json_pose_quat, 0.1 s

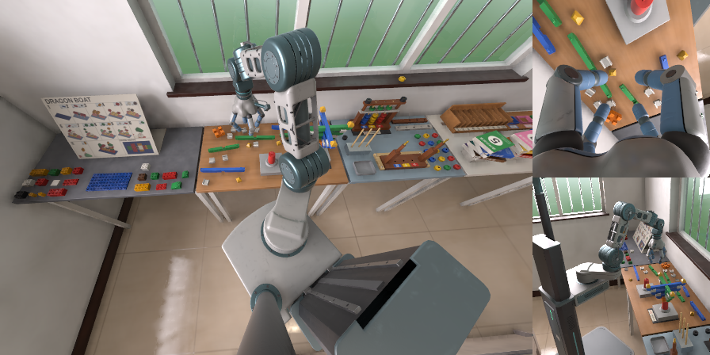R 526 -166 929, -1 1 -100, 27 96 0, 63, tips 0 -41 157, 42 0 157, 0 41 157, -41 0 157. Base. Head -36 61. Camera -7 124 1529, 39 -29 -88, -59 -80 0
{"arm": {"position": [0.526, -0.166, 0.929], "rotation": [0.003, -0.137, -0.991, -0.002], "gripper": 0.063, "thumb": [0.000, -0.041, 0.157], "index": [0.042, 0.000, 0.157], "middle": [0.000, 0.041, 0.157], "ring": [-0.041, 0.000, 0.157]}, "base": [0.000, 0.000, 0.000], "head": [-0.636, 1.067]}

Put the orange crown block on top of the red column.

{"arm": {"position": [0.574, -0.151, 0.905], "rotation": [-0.001, -0.086, -0.996, 0.000], "gripper": 0.064, "index": [0.041, 0.000, 0.158]}, "base": [0.000, 0.000, -0.001]}
